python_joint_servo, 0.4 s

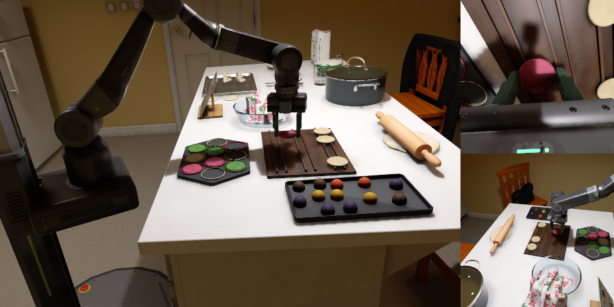R joints 18 50 60 0 70 -67, 628 -258 73, 0 -1 -100, 75 -66 0, 55. Torso joints 441. Base. Camera 55 -1146 503, 36 83 -42, 90 -42 -7
arm.servo_j([0.319, 0.870, 1.050, -0.007, 1.217, -1.166])
arm.gripper.move(0.055)
torso.move(0.441)
base.move(0.000, 0.000, 0.000)

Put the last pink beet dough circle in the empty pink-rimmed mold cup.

arm.servo_j([0.234, 0.693, 1.371, -0.006, 1.079, -1.080])
